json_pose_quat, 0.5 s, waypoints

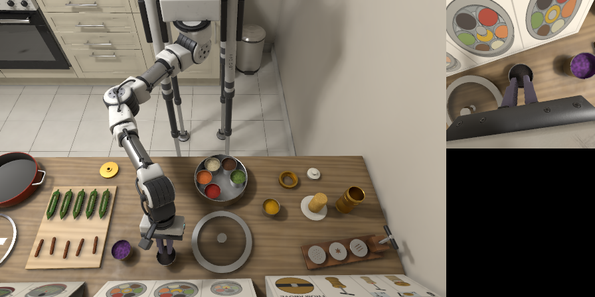R 932 -97 70, 37 -5 -93, -13 -99 0, 14. Base. Camera 1132 40 883, -55 5 -83, 6 100 2
{"arm": {"position": [0.932, -0.097, 0.070], "rotation": [0.014, 0.980, -0.066, 0.189], "gripper": 0.014}, "base": [0.000, 0.000, 0.000]}

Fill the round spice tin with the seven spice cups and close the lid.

{"arm": {"position": [0.942, -0.098, 0.046], "rotation": [0.015, 0.980, -0.066, 0.189], "gripper": 0.031}}
